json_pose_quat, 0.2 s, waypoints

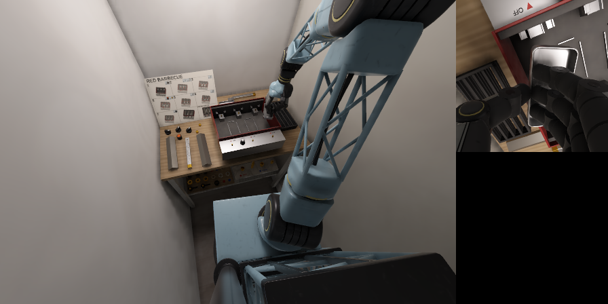R 652 -152 186, 1 4 -100, 30 95 4, 0, tips 0 -13 174, 30 8 177, 0 8 177, -30 7 177. Base. Camera 9 195 795, 53 -7 -84, -13 -99 0
{"arm": {"position": [0.652, -0.152, 0.186], "rotation": [0.000, -0.152, -0.988, -0.021], "gripper": 0.000, "thumb": [0.000, -0.013, 0.174], "index": [0.030, 0.008, 0.177], "middle": [0.000, 0.008, 0.177], "ring": [-0.030, 0.007, 0.177]}, "base": [0.000, 0.000, 0.000]}

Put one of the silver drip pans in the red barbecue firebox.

{"arm": {"position": [0.689, -0.075, 0.081], "rotation": [0.001, 0.059, -0.998, -0.033], "thumb": [0.000, 0.008, 0.164], "index": [0.030, -0.003, 0.172], "middle": [0.000, -0.003, 0.172], "ring": [-0.030, -0.004, 0.172]}}
